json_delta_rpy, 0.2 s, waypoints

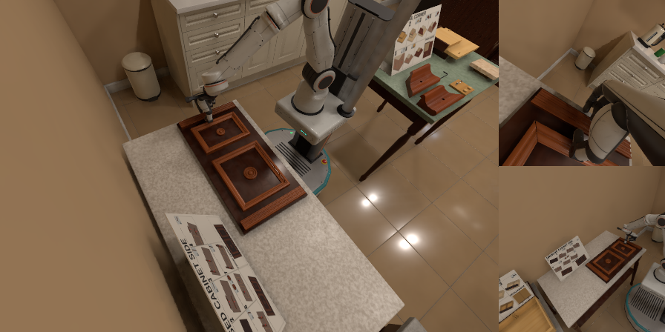R 525 -252 24, 4 13 -99, -16 -98 -13, 27, tips 24 32 155, 23 100 157, 9 62 100, -14 58 89, -31 57 79. Base. Camera 907 449 873, -38 -35 -86, -76 64 7

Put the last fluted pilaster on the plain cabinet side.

{"arm": {"position": {"x": -0.5, "y": 0.3, "z": 2.2}, "thumb": {"thumb_x": 0.0, "thumb_y": 0.5, "thumb_z": 0.0}, "index": {"index_x": 0.0, "index_y": 0.6, "index_z": -0.1}, "middle": {"middle_x": 0.0, "middle_y": 0.1, "middle_z": 4.2}, "ring": {"ring_x": 0.0, "ring_y": 0.1, "ring_z": 2.8}, "little": {"little_x": 0.1, "little_y": -0.1, "little_z": 1.4}}}
